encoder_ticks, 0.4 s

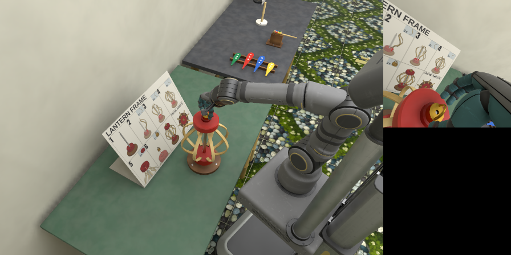R joints 8 -15 32 120 -24 47 56, 412 117 314, 0 -1 -100, 95 -32 0, 37, tips 12 14 105, 20 64 105, 5 64 105. Torso joints 583. Base. Camera -57 639 1066, 46 -44 -77, -69 -72 0
2135,1880,2413,3418,1777,2582,2690,37,12,14,105,20,64,105,5,64,105,583,0,0,2048

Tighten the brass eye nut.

2126,1860,2417,3433,1787,2588,2698,37,13,14,105,20,64,105,5,64,106,583,0,0,2048
